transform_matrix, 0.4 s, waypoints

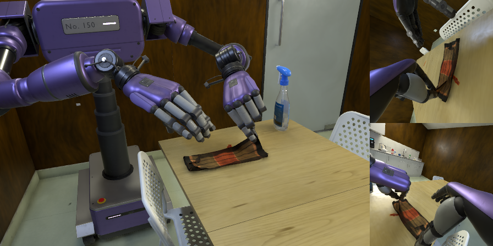R 826 247 891, 11 44 -89, 87 40 30, 168, tips 26 -19 216, 37 182 218, 7 183 219, -22 184 213, -49 181 180. L 831 499 815, 39 33 -86, -80 59 -14, 0, tips 25 -70 219, 28 -94 221, 11 -78 110, -17 -75 98, -39 -73 89. Camera 1632 -2 1272, -88 26 -40, 31 95 -6
right matrix: -0.484 0.869 0.106 0.826 0.808 0.396 0.437 0.247 0.338 0.297 -0.893 0.891; gripper: 0.168; thumb: 0.026 -0.019 0.216; index: 0.037 0.182 0.218; middle: 0.007 0.183 0.219; ring: -0.022 0.184 0.213; little: -0.049 0.181 0.180
left matrix: -0.456 -0.798 0.394 0.831 -0.740 0.586 0.331 0.499 -0.495 -0.141 -0.858 0.815; gripper: 0.000; thumb: 0.025 -0.070 0.219; index: 0.028 -0.094 0.221; middle: 0.011 -0.078 0.110; ring: -0.017 -0.075 0.098; little: -0.039 -0.073 0.089

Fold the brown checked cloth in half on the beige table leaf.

right matrix: -0.553 0.820 0.151 0.848 0.793 0.462 0.398 0.248 0.256 0.340 -0.905 0.888; thumb: 0.026 -0.018 0.216
left matrix: -0.457 -0.799 0.392 0.831 -0.739 0.586 0.332 0.498 -0.495 -0.138 -0.858 0.815; thumb: 0.027 -0.088 0.213; index: 0.031 -0.076 0.215; ring: -0.018 -0.075 0.098; little: -0.038 -0.073 0.089
